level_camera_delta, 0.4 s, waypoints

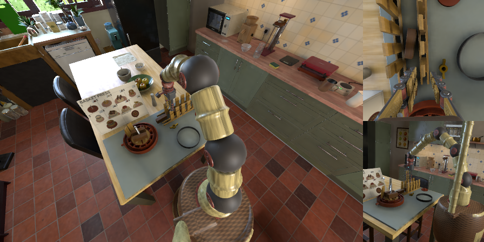R -81 732 628, 0 100 0, 58 0 -81, 30. Base. Camera 911, 0 83 56, 100 0 0

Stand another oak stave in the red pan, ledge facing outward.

R500547500500499501485 B500500500
